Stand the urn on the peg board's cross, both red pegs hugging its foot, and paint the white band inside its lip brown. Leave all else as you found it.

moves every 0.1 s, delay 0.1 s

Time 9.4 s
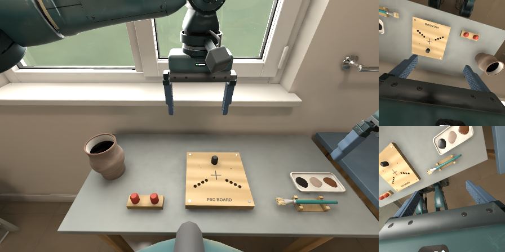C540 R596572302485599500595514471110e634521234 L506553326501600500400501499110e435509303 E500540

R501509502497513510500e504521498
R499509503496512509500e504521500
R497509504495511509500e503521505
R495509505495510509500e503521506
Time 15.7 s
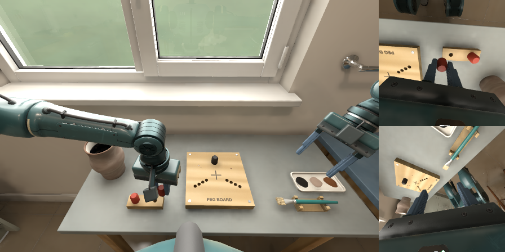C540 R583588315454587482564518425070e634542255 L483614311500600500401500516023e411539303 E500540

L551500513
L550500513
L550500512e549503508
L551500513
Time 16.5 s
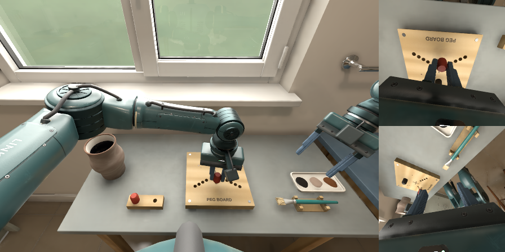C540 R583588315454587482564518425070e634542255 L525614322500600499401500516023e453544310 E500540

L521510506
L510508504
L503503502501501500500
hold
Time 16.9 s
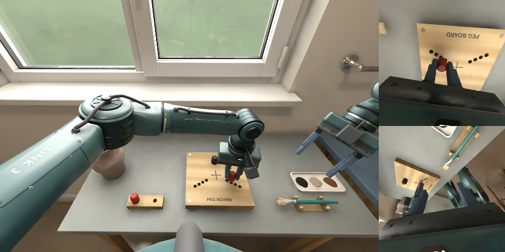C540 R583588315454587482564518425070e634542255 L536617325500600499401500516023e464547308 E500540

hold
L500500499
L500500498
hold
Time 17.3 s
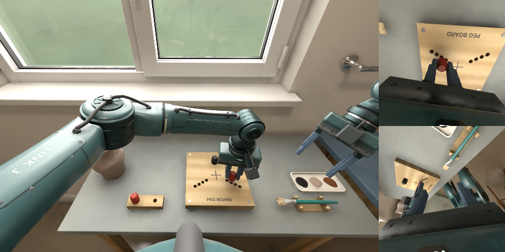C540 R583588315454587482564518425070e634542255 L536617325500600500401500517023e464547308 E500540

L500500499
hold
L500502500
L500504500e501499500
L500506500e502501500
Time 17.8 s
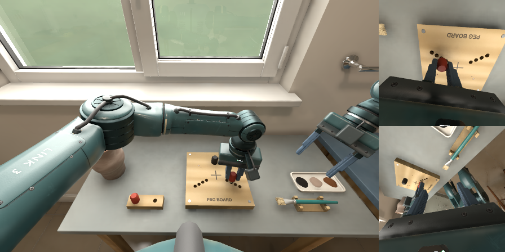C540 R583588315454587482564518425070e634542255 L536617324500600500401500517023e464547308 E500540

Re501496499 L500506500e502501500
L500507500
L500506500
L500506500
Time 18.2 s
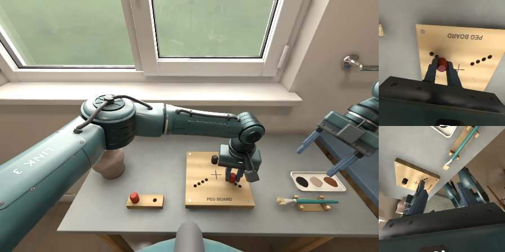C540 R583587316454587482563518425070e634541255 L536619324500600500401500517023e465547308 E500540

L500506500
L500506500
L500504500
L500503500
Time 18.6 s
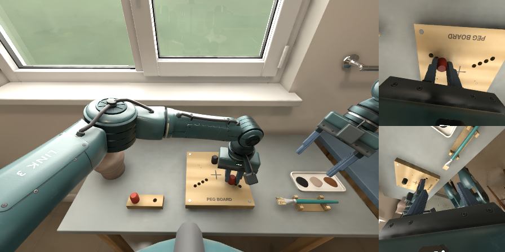C540 R583587316454587482564518425070e634541255 L536621324500600500401500517023e465549308 E500540

hold
hold
L500500500
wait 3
L500501500500500500513
hold
L500502500
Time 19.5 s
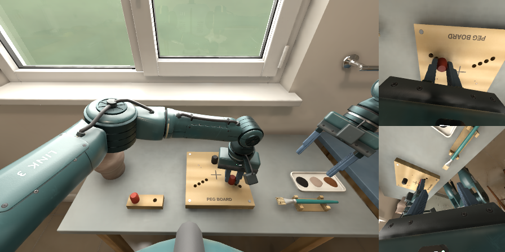C540 R583587315454587482564518425070e634541255 L536621324500600500401500517023e465549308 E500540

hold
L500495500500500500504
L500480500
L494470499
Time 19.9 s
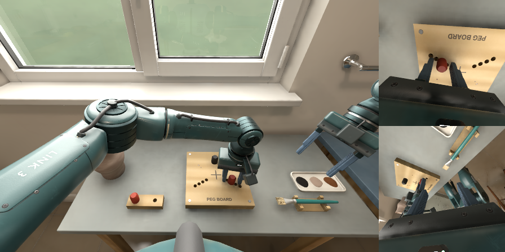C540 R583587315454587482564518425070e634541255 L536622324500600500401500517039e465549308 E500540

L479470496
L465478494e461482508
L455489492e454486506
L450497490500500500503e450492504
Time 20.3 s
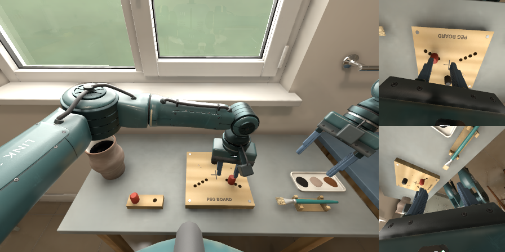C540 R583588315454587482564518425070e634541255 L528610323500600500401500517040e456542310 E500540

Re500502499 L448501490e449495500
L448501490e449494496
Re500503499 L449501490
L449500490
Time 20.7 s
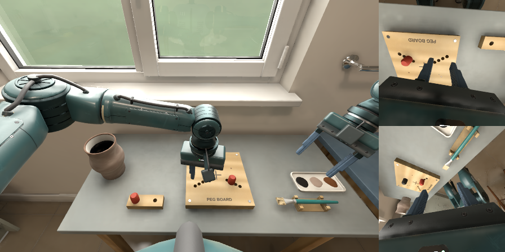C540 R583587315454587482564518425070e634541255 L507609319501600501401500517040e434538310 E500540

L449500490
L449502490
L450501491
L449501490
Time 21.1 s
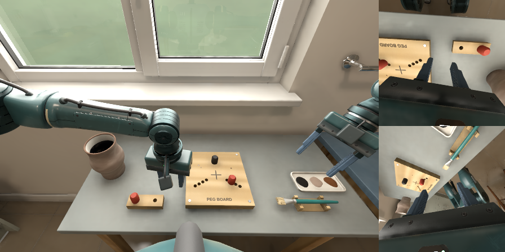C540 R583588315454587482564518425070e634540255 L486610314500600501401500517043e413537304 E500540

L451500491499500500500
L455502492
L466505494
L478507496
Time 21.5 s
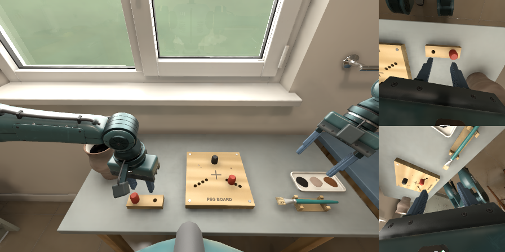C540 R583587315454587482564518425070e634540255 L465610310501600500401501517043e394537292 E500540

L490504498
hold
hold
hold
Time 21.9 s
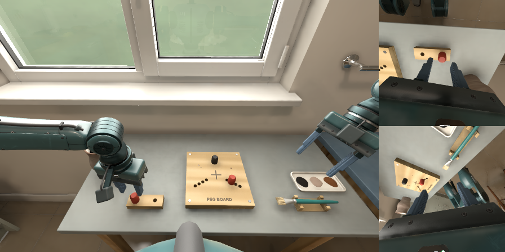C540 R583587315454587482564518425070e634540255 L459612309500600500401500517043e389538288 E500540

hold
L500510500500500500496e502501502
L499520500500500500494
L499522501
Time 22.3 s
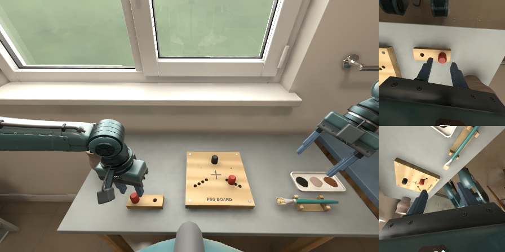C540 R583587315454587482564518425070e634540255 L459614309500600500401500517038e390538288 E500540

L500519501500499500497
L500517500
L500515499500500500500
L500508500
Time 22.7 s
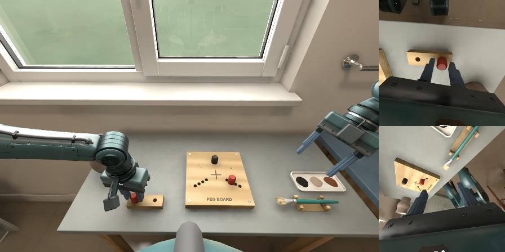C540 R583587315454587482564518425070e634540255 L459623309500600500401500516034e391542289 E500540

hold
L500500500
L500500500500500500466
hold
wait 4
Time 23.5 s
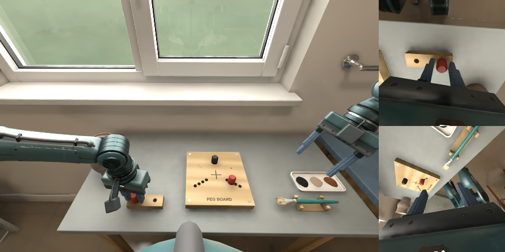C540 R583587315454587482564518425070e634540255 L459624309500600500401500517034e391544289 E500540

hold
hold
hold
hold
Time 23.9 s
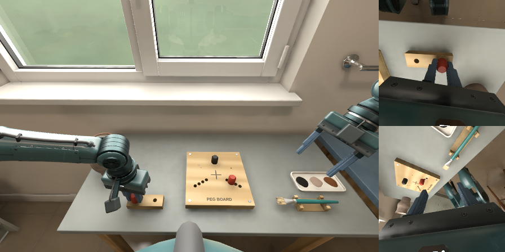C540 R583587315454587482564518425070e634540255 L459624309500600500401500517023e391544289 E500540

L500487500
L502475500
L511473503
L523480506e519489516
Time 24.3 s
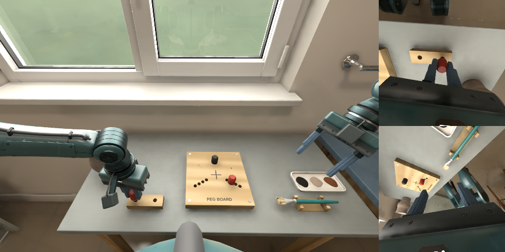C540 R583587316454587482564518425070e634540255 L460617309500600500401500517023e390541289 E500540

L537489510e532491526
L547496513
L552500514
L553501514
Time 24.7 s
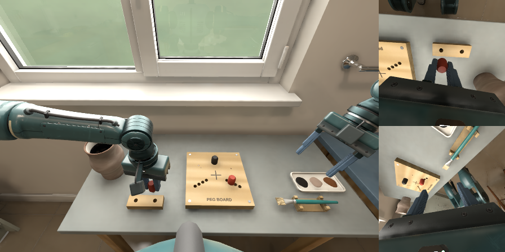C540 R583588316454587482564518425070e634541255 L476614314500600499401500517023e402539298 E500540

L552500515
L551500514
L551500514501500500500e550503514
L548501513e548502509
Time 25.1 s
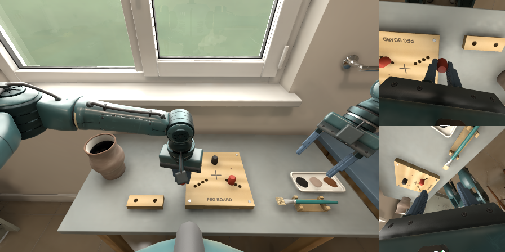C540 R583588315454587482564518425070e634541255 L498614320500600499401500517023e424541308 E500540

L536506510e537504505
L524510506
L511508503
hold
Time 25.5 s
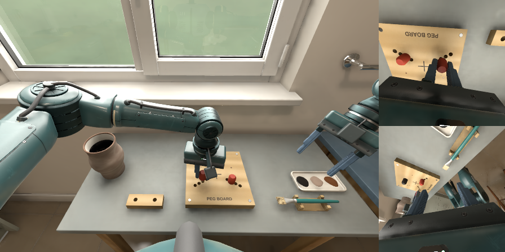C540 R583587315454587482564518425070e634540255 L512615324500600500401500517023e440542311 E500540

hold
L500500500
hold
L500501501
L499503501
L499504501
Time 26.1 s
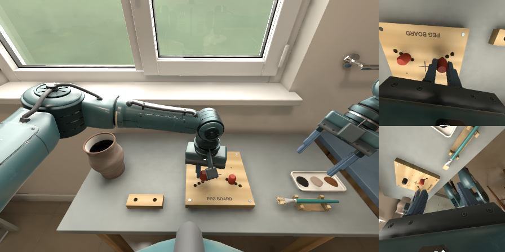C540 R583587315454587482564518425070e634540255 L512616324500600500401500517023e441543311 E500540

L499505501
L500506500
L500506500
L500506500
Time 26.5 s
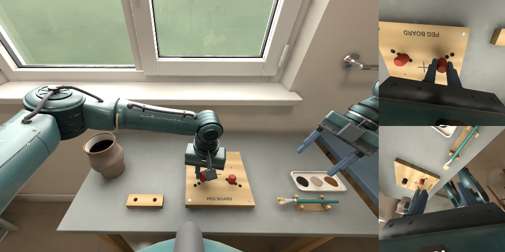C540 R583587315454587482564518425070e634540255 L512618324500600500401500517023e441544311 E500540

L500506500
L500506500
L500506500
L500506500
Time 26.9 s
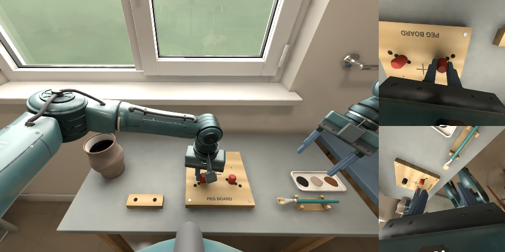C540 R583587315454587482564518425070e634540255 L512620324500600500401500517023e441546311 E500540

L500505500
L500503500
hold
hold
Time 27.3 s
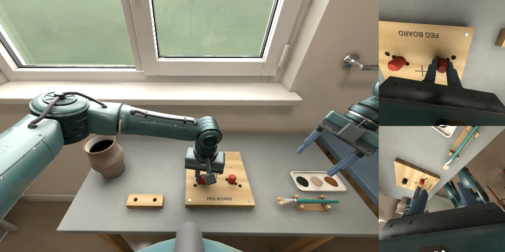C540 R583587316454587482564518425070e634540255 L512622325500600500401500517023e441547311 E500540

R501504499499503501497 L500501500500500500513
R502508498498506503494 L500498500500500500517
R503512496496509504500 L500485500
R504515496495511505495 L498469500500500500512
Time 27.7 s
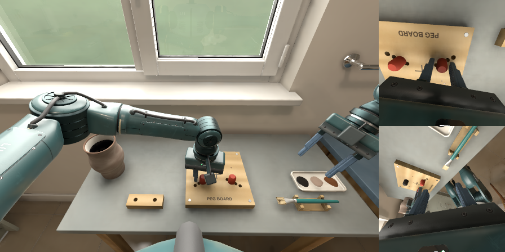C540 R583589315451585483559518421064e634541254 L512621324500600500401500517040e441547310 E500540

R505517495494512506500 L487461502
R505517495494513506496 L475461505500500500510e473474497
R504517495494513506500e502500489 L464466507
R505517495494513506496 L458471508500500500511
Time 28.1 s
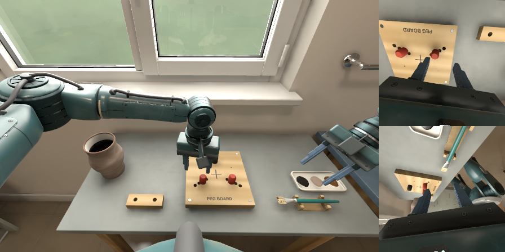C540 R585596313441579485542515410055e635542249 L505605326500600500401500517058e435538310 E500540

R505517496495512506500 L455475508
R505518496494512505496 L454476508500500501510
R505518496494513505500 L454474509
R505517495494513506496 L455475508499500500510
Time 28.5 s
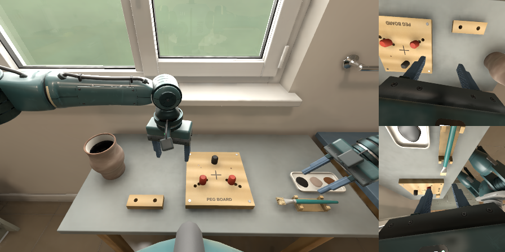C540 R587604311432573490524509403047e636543246 L486595329500600501401500517076e417532305 E500540

R505516496495512506500 L454477509
R505515497495511505500 L453480509500500500509
R504513497496509504500 L451483510
R503509497497506503497 L450488509500500501507
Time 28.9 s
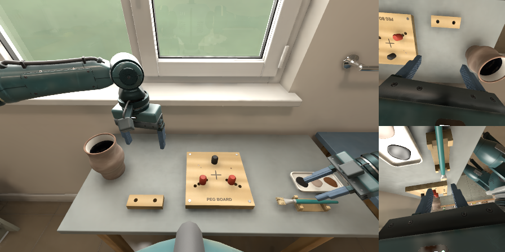C540 R590611309425566497507503400043e636544243 L466586332501600500401501517094e402529297 E500540

R502505498498504502500 L449493509e473499477
R501504499499503501500 L449497510500500500507e475501477
L450500510500500500500e478502478
L454503509
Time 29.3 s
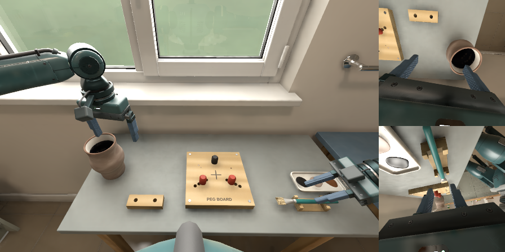C540 R590613309423564500501500400040e636544242 L444583336501600500401501517108e389529287 E500540

L464503507
L475502505
L487500502
L496500501
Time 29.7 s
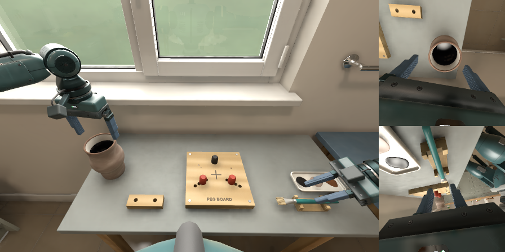C540 R590613309423564500501500400040e636544242 L430584339500600500401500517108e383531280 E500540

L500500500
hold
R500502500500500500496 L500502500
R500511498500501500500 L498511501
R499521496499501500496 L497520502
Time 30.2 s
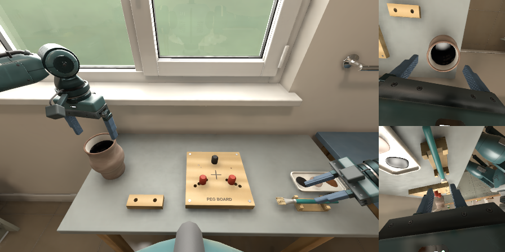C540 R590613309423564500501501400036e636544242 L430584339500600500401500517108e383531280 E500540

R499524496 L497524502
R500522498500500500497 L498523501
R500519499 L500521500
R500516499 L500517500
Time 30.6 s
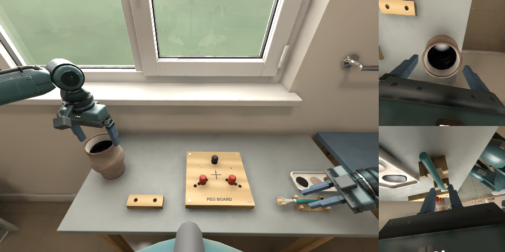C540 R590622308423564500500500400029e636546245 L429593339500600500401500517108e383535280 E500540

R500510500 L500510500
hold
hold
R500500500500501500490 L501499501500500500460
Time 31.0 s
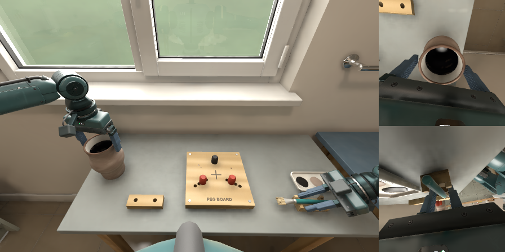C540 R590627308423564500500500400029e635547247 L429598339500600500401500517108e383537280 E500540

R500500500 L501499501500500500460
R500500499500500500500 L500500500500500500460
L500500500500500500460
L500500500500500500490
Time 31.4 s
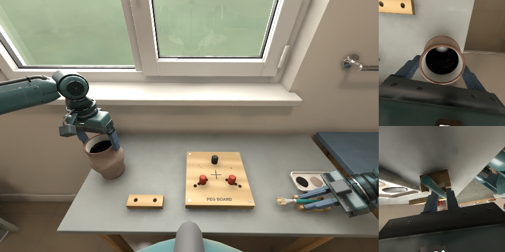C540 R590627307423564501499500400019e635547246 L429598339500600500401500517095e383537280 E500540

R500500500500500500481 L500500500500500500490
L500500500500500500490
hold
hold
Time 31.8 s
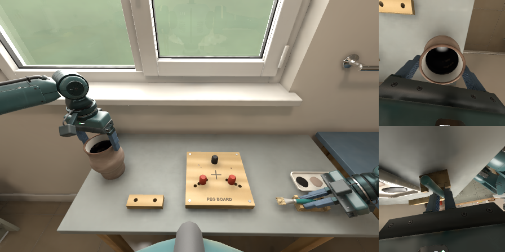C540 R590627307423564501499500400012e635547246 L429598339500600500401500517095e383537280 E500540

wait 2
R500484500 L500483500
R498468501 L502465500e500485498
R493458500 L512452499e505479503
R488456500 L525454497
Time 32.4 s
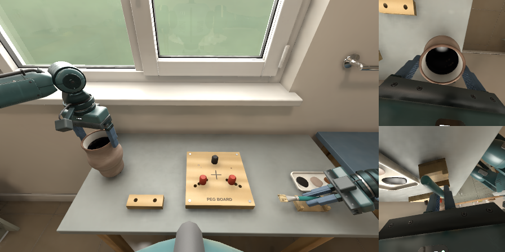C540 R590620307423564501499500400011e636545243 L429591339500600500401500517095e383534280 E500540

R483455501 L541468496
R481456500 L552484495
R484466500 L556496494e529491526
R488477500 L557498494e532492526
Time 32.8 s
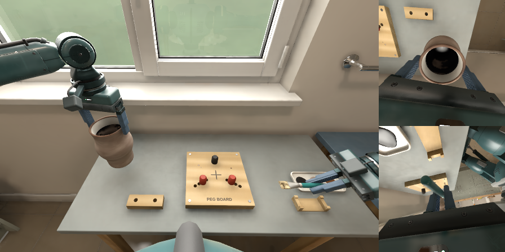C540 R583602307424565501499500400011e637542237 L445578338500600500401500517095e390528287 E500540

R494488500 L557498494e536493526
L558498494500500500500e539494525
L558498495e541494523
L557499495e544496521
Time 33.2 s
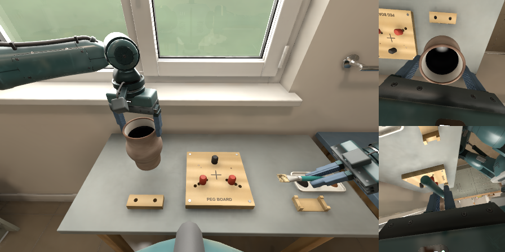C540 R580595307424564501499500400011e637542235 L469578336500600500401500517095e405525298 E500540

L557499494e545496518
L557498494e547497515
L556497495e549497512
L556498495e551499509
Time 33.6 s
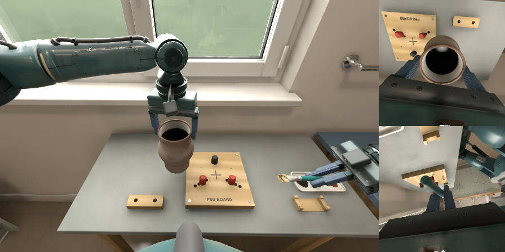C540 R580596307423564501499500400011e636542236 L494578334500600500401500517095e424524306 E500540

L556499494e551498505
L552501494
L539504496
L526507498
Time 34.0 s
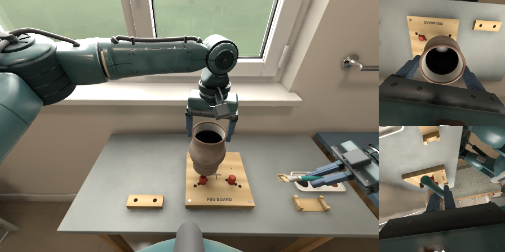C540 R580595307423564501499500400011e636542236 L517579332500600500401500517095e445523309 E500540

L512506500
L504502500
L500498500
hold
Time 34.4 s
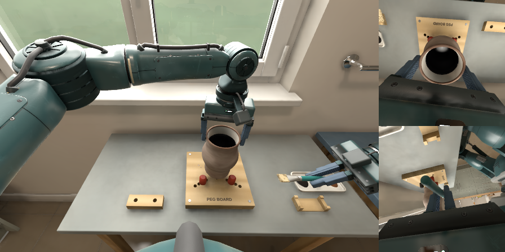C540 R580595307423564501499500400011e636542236 L524581331500600500401500517095e453525309 E500540

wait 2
L500499500
L500501500
L500505500
L500508499
